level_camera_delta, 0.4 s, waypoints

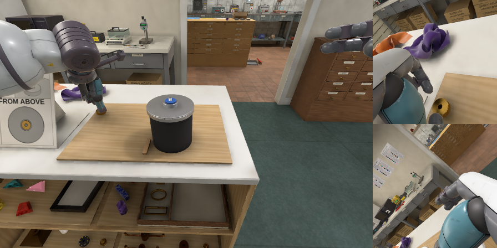R 246 54 282, -94 18 30, 32 10 94, 119, tips 21 -14 152, 30 130 154, 6 130 155. L -312 317 539, 1 100 1, 67 0 -74, 24, tips 24 -27 133, 25 -89 135, 9 -55 93. Camera 1254, 0 58 81, 100 0 0

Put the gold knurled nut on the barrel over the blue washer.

R500500500 L500526503500500500497t500498500i500503500m500500500
